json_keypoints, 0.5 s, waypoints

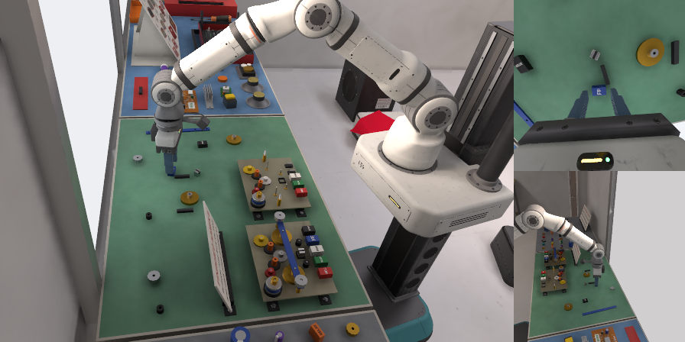R 678 -195 35, -1 0 -100, 40 92 0, 41. Base. Camera 852 659 730, -35 -69 -63, -92 37 10
{"arm": {"points": [679.4, -195.2, 154.9, 665.6, -223.2, 35.0, 690.4, -167.1, 34.8]}, "base": [0.0, 0.0, 0.000]}

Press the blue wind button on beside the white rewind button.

{"arm": {"points": [679.4, -194.7, 135.9, 665.7, -222.7, 16.0, 690.4, -166.6, 15.8]}, "base": [-0.1, 0.0, 0.000]}
